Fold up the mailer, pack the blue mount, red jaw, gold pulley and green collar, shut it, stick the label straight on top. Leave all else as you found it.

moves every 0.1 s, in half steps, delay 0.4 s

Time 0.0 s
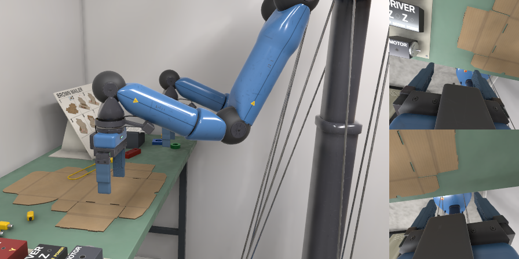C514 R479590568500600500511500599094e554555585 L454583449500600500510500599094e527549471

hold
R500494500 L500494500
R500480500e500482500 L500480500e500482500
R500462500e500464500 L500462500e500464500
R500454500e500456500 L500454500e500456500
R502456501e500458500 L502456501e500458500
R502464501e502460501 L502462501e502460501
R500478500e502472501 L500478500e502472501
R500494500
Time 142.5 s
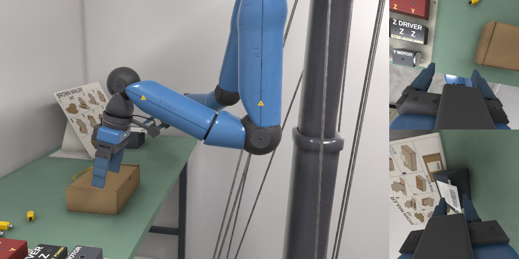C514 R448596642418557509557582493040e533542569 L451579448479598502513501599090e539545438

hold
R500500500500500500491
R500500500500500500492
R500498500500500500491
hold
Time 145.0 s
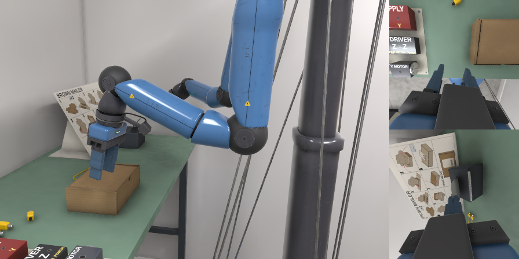C514 R448577641418557509557582493000e535543566 L446579456483598503532502595042e531546439

R496500394 L486500523497518497500
R496502396 L486500523497518497500
R496502396500500500500 L484500525499518498500
R496502396 L484502525499518498500
R496500394 L484502523499518496500
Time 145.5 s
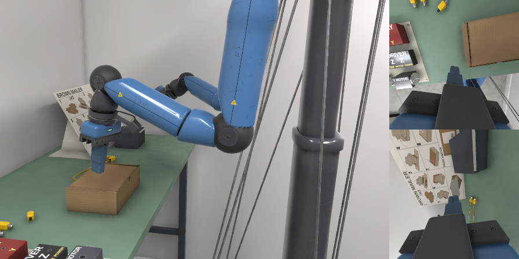C514 R446571615419557509557582493000e544546548 L442580462487599504548503588000e523545441

R496500394 L486500523499518496500
R496500396 L484500523499518498500
R496500396 L484502523497518497500
R496500396 L484500525497518497500
R496502396 L484500525499518498500
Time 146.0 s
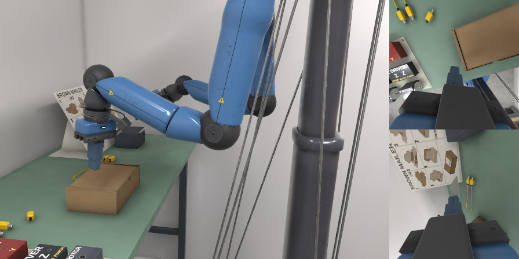C514 R445572586419557510557582493000e559544537 L437580469491599504563503578000e516544443

R494500396 L484500523499518498500
R494500394498502500500 L484500523499518498500
R496502394 L484502523499518498500
R496502394 L484502523499518498500
R496500396 L484500523497518497500
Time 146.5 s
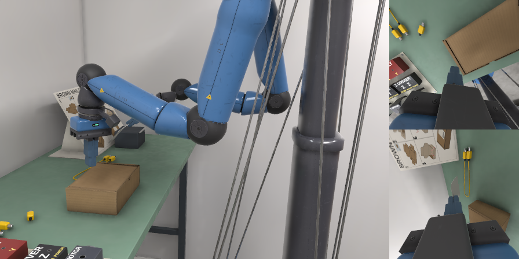C514 R443572558419557510557582494000e570542543 L433580476494600503575503566000e509543447

R496500394 L484500523497518497500
R495504398 L486502523499518498500
R495514417 L487500522499516498500
R497526442 L488500518499512498500
R500524465 L493500511500508498500
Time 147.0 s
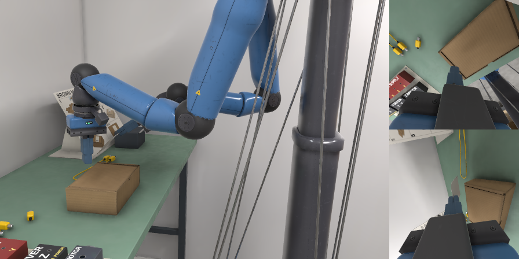C514 R441572529419557510557582493000e563544553 L429581482497600501586502552000e502540451

R501514480 L496500507500506500500
R500506490
R501502496500500500500 L500498502
hold
hold
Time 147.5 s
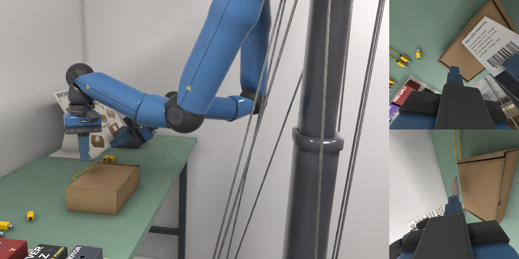C514 R440576509419557510557582492000e552545550 L426581487500600500592500540000e497538454

hold
R504518501
R510536500
R517538498
R521534497 L501502504
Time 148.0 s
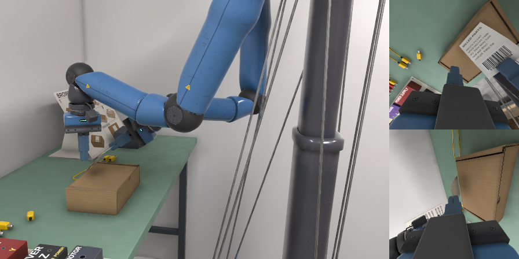C514 R440577507419557510557582492000e551545550 L425581488499600500592501539000e496538455

R519532498 L505512524
R515530497 L505522547
R513528499 L507526557
R510528500 L507526559
R508526500 L505528557
